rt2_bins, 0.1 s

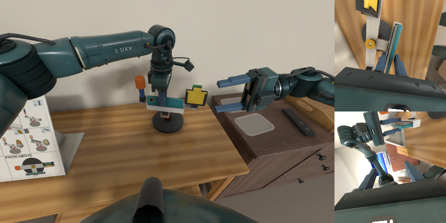R 387 -185 269, 3 98 -18, 0 -18 -98, 78. L 500 -31 181, -1 -1 -100, -96 27 0, 23. Base. Head -6 43. Camera 112 -8 488, 73 -7 -68, -10 -100 0

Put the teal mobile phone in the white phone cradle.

0 128 128 128 128 128 128 75 128 128 131 128 128 128 202 128 128 128 128 128
